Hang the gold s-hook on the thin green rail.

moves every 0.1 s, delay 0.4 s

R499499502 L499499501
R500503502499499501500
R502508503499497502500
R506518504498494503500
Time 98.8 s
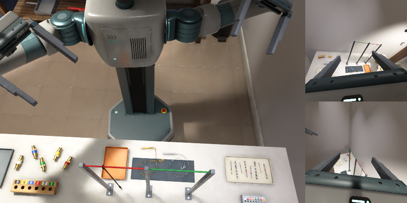C561 R442610324579538452447503415128e337650348 L573630370465549420410459515128e632661466

R509528505496491505500
R513539506495488507500
R515546507494486509490
R517550508494485510500 L499499502
R518553509494484510493
R519554509493483510500
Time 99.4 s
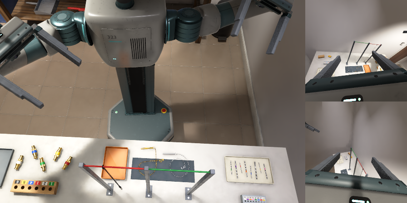C561 R444616325580540456452499412128e337654348 L573630369465549420410459515128e632661466

R520556508493483510492
R520558507493483511500
R520560508493482511493
R520561508493482511500
R521561507493481511492
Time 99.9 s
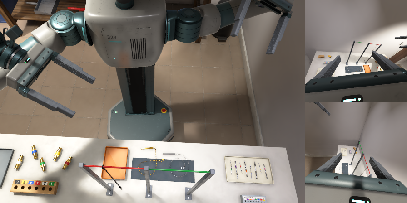C561 R452638328582548470474485405111e339668345 L573630370465549420410459515128e632661466

R521562506492482511500
R521563506492481512493
R521563506492481512500
R521563505493481512492
R521563504493482511500
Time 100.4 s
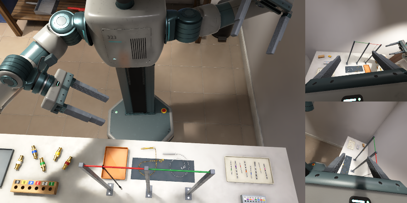C561 R461665330580559487504472404088e346683341 L573630370465549420410459515128e632661466

R521563503492482511493
R521563502492482511500
R521563501492481511492
R521563501492481511500
R521562500492482511493
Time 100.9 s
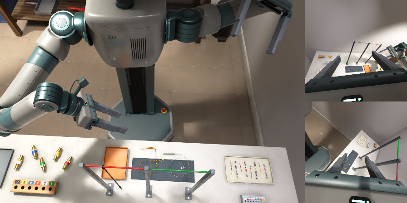C561 R472693332570572501537465414073e357696337 L573630370465549420410459515128e632661466

R520562499491482512500
R521561499491482512492
R520561498491481511500
R521561497492482511493
R520560496492482511500
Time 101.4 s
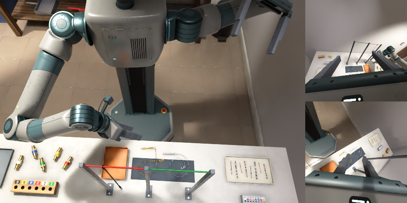C561 R482722332555583511566465433051e371707334 L573630370465549420410459515128e632661466

R520559496492482511496
R520558496492482511500
R520558496492482510500
R520556495492483510500
R519555495492483510500
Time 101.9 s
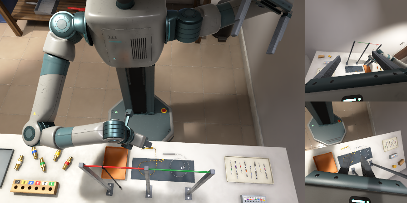C561 R491749331536592513587472459036e387714331 L573630370465549420410459515128e632661466

R519553495492484509500
R518551495492485509500
R516547495493486508500
R514541495493487507500
R512533496495490506500
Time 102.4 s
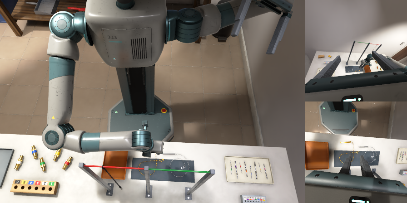C561 R501776328517598510598484488032e405718330 L573630370465549420410459515128e632661466

R509525497496492504500e524507507
R506517498497495503500
R503510500498497501500
R501505500
R500502500499499500500
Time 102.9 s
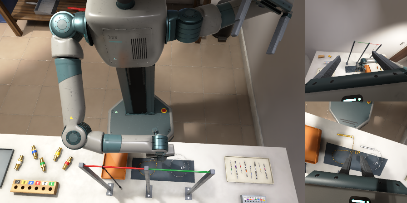C561 R508796326503600503599497510032e422720332 L573631370465549420410459515128e632661466

hold
hold
hold
hold
hold
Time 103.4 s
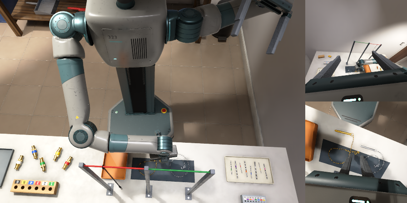C561 R510802325500600500599500515032e426722334 L573630370465549420410459515128e632661466

R498498501
R498497502
hold
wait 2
R500503500
R501506500500499500500
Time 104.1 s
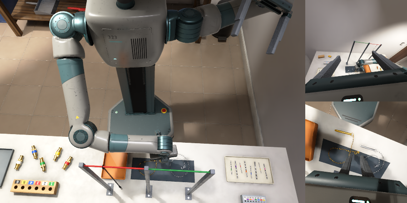C561 R510801325500600500599500516032e426722334 L573630370465549420410459515128e632661466

R501509500
R501510500500498500500
R501513500
R501515500
R500514500
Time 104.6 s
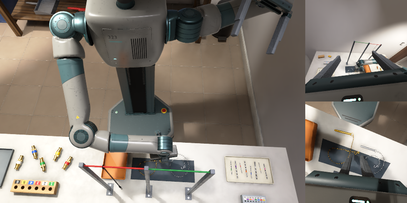C561 R510803325500600500599500516032e426722334 L573630370465549420410459515128e632661466

R499511501
R499507501
R500504501
R500502501
R501500502
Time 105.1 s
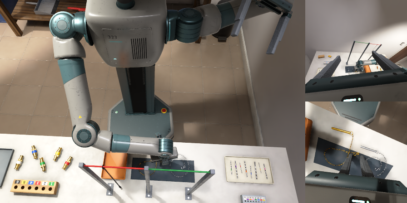C561 R511809325500600500598500517032e428724335 L573630370465549420410459515128e632661466

R502500501
R504500500
R505500499
R505500498
R504500497
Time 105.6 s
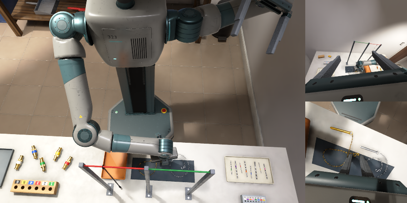C561 R511810325500600500598500517031e428725336 L573630370465549420410459515128e632661466

R505500497
R504500497
R504500499
R502499500
R501498501
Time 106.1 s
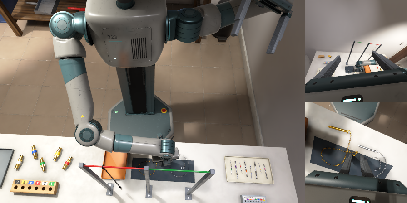C561 R513810324500600500598500518032e431725336 L573630370465549420410459515128e632661466

R497496503
R494494505
R491494504
R491495502
hold
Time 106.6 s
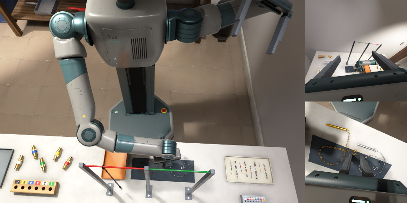C561 R515810323500600500598500517032e432724336 L573631370465549420410459515128e632661466

hold
hold
R499500501500496500494
R498501501500492500500
R498502501500491500500
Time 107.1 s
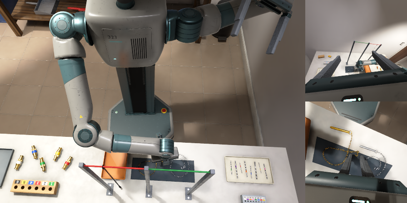C561 R512808324500600500598500518032e429724335 L573630370465549420410459515128e632661466

R498502501500493500493
R499503501
R499504501
hold
hold
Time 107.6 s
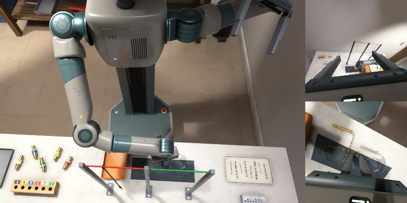C561 R512809324500600500597500525019e429723335 L573630370465549420410459515128e632661466

R499501501500500500494
hold
R499501501500500500496
hold
R499501501500500500496
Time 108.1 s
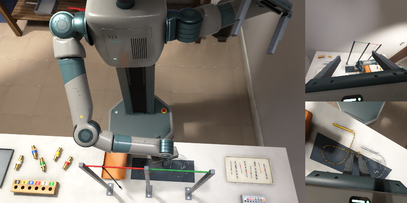C561 R512810324500600500596500528013e429723335 L573630370465549420410459515128e632661466

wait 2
R498494501500499499500
R496486502499498498500e491498497
R494471503498496496500e483493492
R491459504497495495500e477487488
R490447504496494494500e473480485
R489442505496493494500e472477484
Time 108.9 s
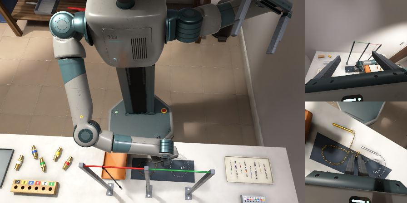C561 R512810324500600500596500528012e429723335 L573631370465549420410459515128e632661466

R488438506496492494500e472475484
R488437507496491493500
R488436507495491492500
R488436507495491492500
R488435507494491492500
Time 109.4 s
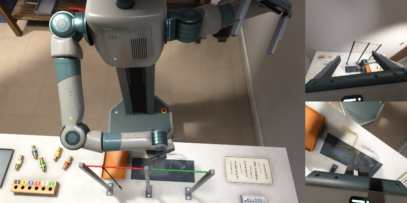C561 R508792326508600495593494535012e418717330 L573630370464549420410459515128e632661466

R488434506494491492500
R488433506494490491500e475470492
R489433506493490491500
R489432505493490491500
R489432504492490491500
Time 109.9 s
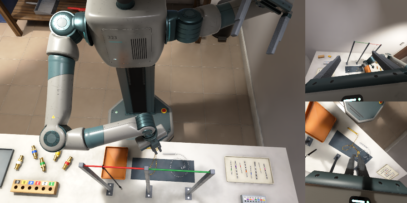C561 R503764328521597489586487548012e405705324 L573630370464549420410459515128e632661466

R490432503492490490500
R490433503492490490500
R491434502492490490500
R493436501491490490500
R494438499491491490500
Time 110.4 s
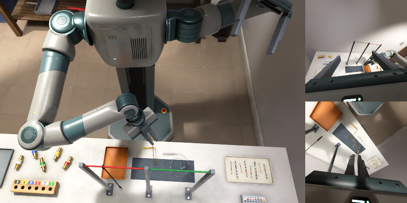C561 R499734330536592482576482562012e394690321 L573630370464549420410459515128e632661466

R496441498491492490500
R498444495491492491500
R501449492491492491500
R504454487491492491500
R507459483491492490500
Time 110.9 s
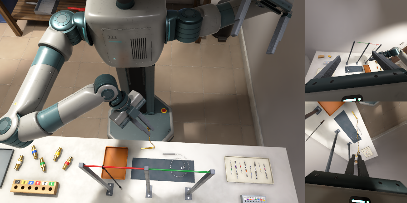C561 R495706330552582477563481575012e383676320 L573630370464549420410459515128e632661466

R511464478491493490500
R515469473491493491500
R520475466491494491500
R524480460492494492500
R528485455492495492500
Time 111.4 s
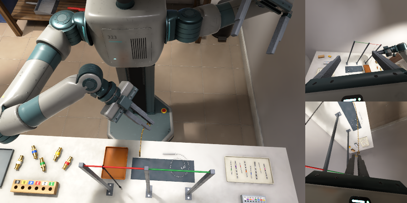C561 R497684326566571474550484585012e376668322 L573630370465549420410459515128e632661466

R530488452492495492500
R529492453493496492500
R526495456494497493500
R521497464495498495500
R516497473496498496500
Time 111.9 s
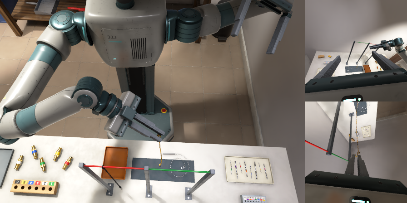C561 R506673310576559474539489591012e379671321 L573630370465549420410459515128e632661466

R510498483
R506499491
R502499497499500499500
R500499499
hold
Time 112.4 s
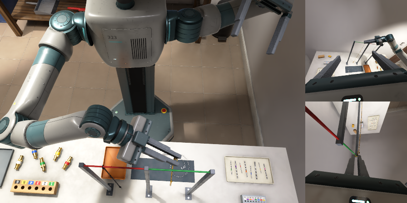C561 R517671292583550474533494594012e386676320 L573631369465549420410459515128e632661466

hold
hold
hold
hold
hold
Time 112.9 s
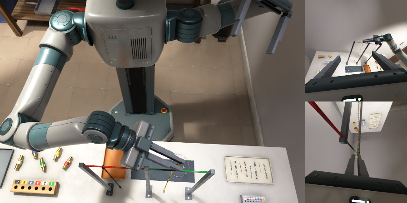C561 R519671289584548474533495594012e388676319 L573630370465549420410459515128e632661466

hold
hold
hold
hold
hold
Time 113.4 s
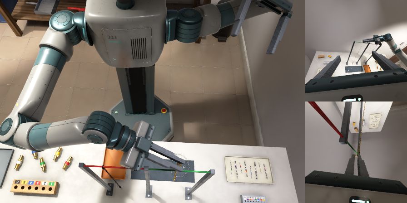C561 R519671289584548474533495594012e388676319 L573630370465549420410459515128e632661466

hold
hold
hold
hold
hold
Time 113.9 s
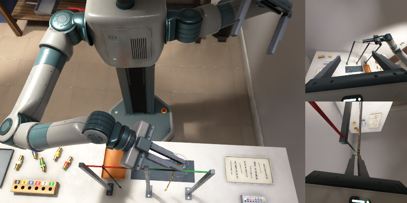C561 R519671289584548474533495594012e388676319 L573630370465549420410459515128e632661466

hold
hold
hold
hold
hold
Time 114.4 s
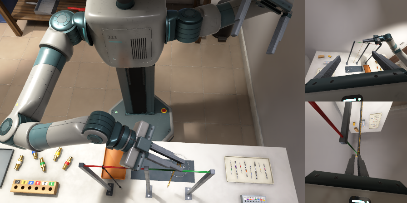C561 R519671289584548474533495594012e388676319 L573630370465549420410459515128e632661466

hold
hold
hold
hold
hold
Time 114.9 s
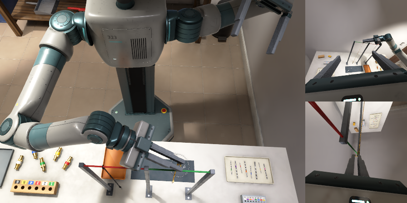C561 R519671289584548474533495594012e388676319 L573630370465549420410459515128e632661466

hold
hold
hold
hold
hold
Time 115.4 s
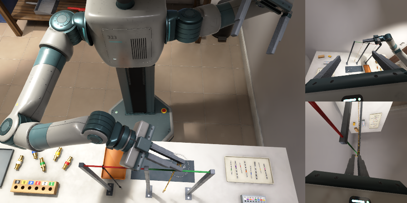C561 R519671289584548474533495594012e388676319 L573630370465549420410459515128e632661466

hold
hold
hold
hold
hold
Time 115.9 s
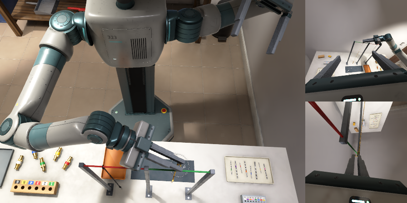C561 R519671289584548474533495594012e388676319 L573630370465549420410459515128e632661466

hold
hold
hold
hold
hold
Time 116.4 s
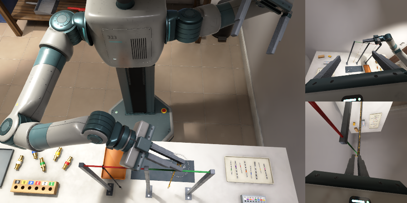C561 R519671289584548474533495594012e388676319 L573630370465549420410459515128e632661466

hold
hold
hold
hold
hold
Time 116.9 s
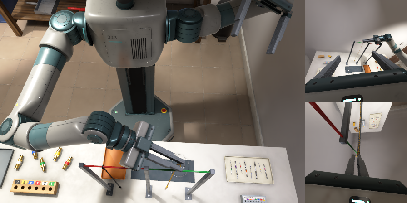C561 R519671289584548474533495594012e388676319 L573630370465549420410459515128e632661466

hold
hold
hold
hold
hold
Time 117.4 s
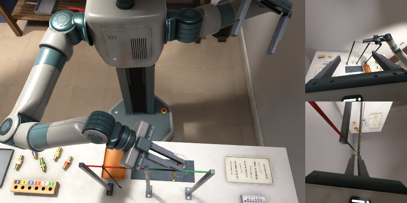C561 R519671289584548474533495594012e388676319 L573630370465549420410459515128e632661466

hold
hold
hold
hold
hold
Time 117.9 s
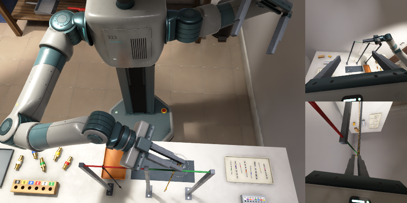C561 R519671289584548474533495594012e388676319 L573630370465549420410459515128e632661466

hold
hold
hold
hold
hold
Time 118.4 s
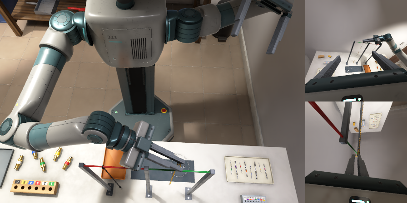C561 R519671289584548474533495594012e388676319 L573630370465549420410459515128e632661466

hold
hold
R499500500
R499501499
R498503497
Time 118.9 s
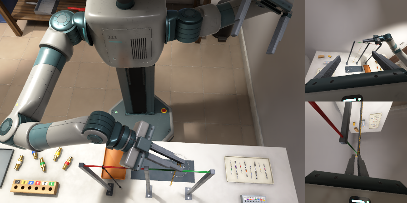C561 R519671289584548474533495594012e388676319 L573630370465549420410459515128e632661466

R498505496
R498505496
R498505497
R498504498
R499504500
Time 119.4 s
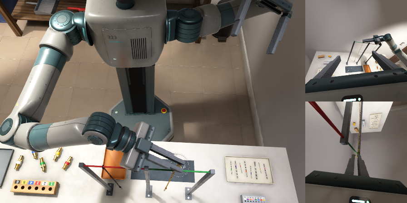C561 R519672288584548474533494594012e388677319 L573630370465549420410459515128e632661466

R499503501
R499503501
R499502501
R498502501
R498502501
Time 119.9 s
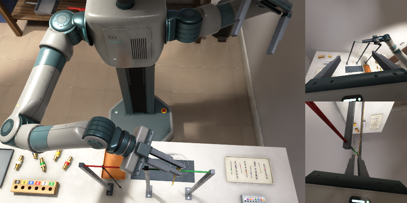C561 R519674286584548474533495594012e388678320 L573630370465549420410459515128e632661466

hold
hold
R499499502
hold
hold
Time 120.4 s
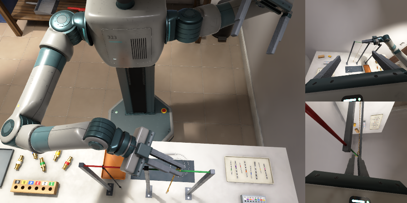C561 R519676286584548474533494594012e387680320 L573630370465549420410459515128e632661466

hold
hold
hold
hold
hold
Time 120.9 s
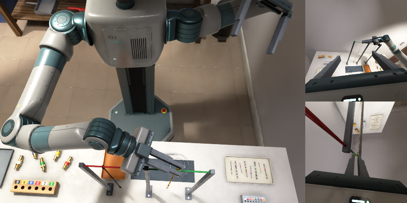C561 R519676286584548474533495594012e387680320 L573630370465549420410459515128e632661466

hold
hold
hold
hold
hold
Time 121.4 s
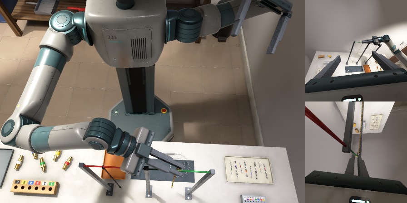C561 R519676286584548474533495594012e387680320 L573630370465549420410459515128e632661466

hold
hold
R499499501500500500512
hold
hold
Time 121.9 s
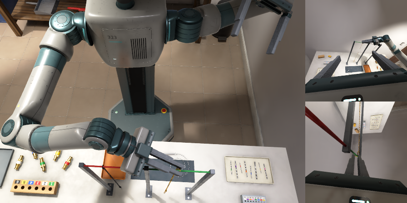C561 R519676286584548474533495594012e387680320 L573630370465549420410459515128e632661466

hold
R498498502500500500504
R497495503
R497490505500500500510
R497483509
